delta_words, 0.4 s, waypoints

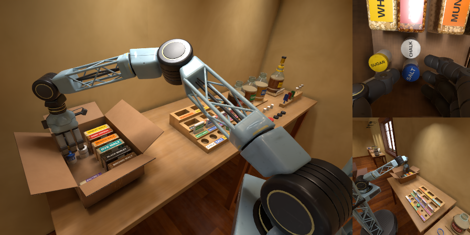R -437 568 622, 1 100 0, 67 -1 -75, 40, tips 0 -33 176, 30 31 178, 0 31 178, -30 30 178. Base. Camera 667, 3 54 84, 100 -5 0

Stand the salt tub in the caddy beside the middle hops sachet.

R right 2 down 42 tipaway 0 open 1t500500500i500500500m500501500r500500500 B500500500
